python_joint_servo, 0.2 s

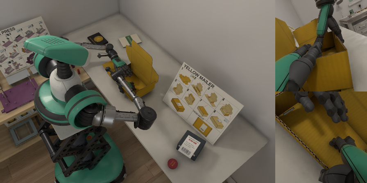R joints 74 32 -85 122 52 -90 77, 354 -4 825, -35 -5 -93, 92 17 -35, 60, tips 11 60 116, 21 135 102, 5 135 100, -12 134 102, -33 125 83. L joints 51 57 -62 89 137 -62 -81, 435 132 812, -17 -50 -85, -12 87 -48, 30, tips 55 -103 75, 27 -143 97, 4 -153 102, -18 -145 98, -39 -121 88. Torso joints 222. Base. Camera -102 -839 2061, 35 50 -79, 81 -58 -1
right.servo_j([1.289, 0.562, -1.477, 2.127, 0.916, -1.571, 1.352])
right.gripper.move(0.060)
right.move_thumb(0.011, 0.060, 0.116)
right.move_index(0.021, 0.135, 0.102)
right.move_middle(0.005, 0.135, 0.100)
right.move_ring(-0.012, 0.134, 0.102)
right.move_little(-0.033, 0.125, 0.083)
left.servo_j([0.886, 0.992, -1.085, 1.560, 2.388, -1.077, -1.405])
left.gripper.move(0.030)
left.move_thumb(0.055, -0.103, 0.075)
left.move_index(0.027, -0.143, 0.097)
left.move_middle(0.004, -0.153, 0.102)
left.move_ring(-0.018, -0.145, 0.098)
left.move_little(-0.039, -0.121, 0.088)
torso.move(0.222)
base.move(0.000, 0.000, 0.000)

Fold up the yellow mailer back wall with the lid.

right.servo_j([1.273, 0.545, -1.471, 2.050, 1.009, -1.570, 1.302])
right.gripper.move(0.075)
right.move_thumb(0.012, 0.039, 0.123)
right.move_index(0.021, 0.136, 0.102)
right.move_middle(0.005, 0.135, 0.101)
left.servo_j([0.854, 0.981, -1.087, 1.539, 2.395, -1.070, -1.456])
left.gripper.move(0.034)
left.move_thumb(0.061, -0.099, 0.077)
left.move_index(0.027, -0.144, 0.096)
left.move_middle(0.004, -0.153, 0.103)
left.move_little(-0.040, -0.123, 0.084)
torso.move(0.220)
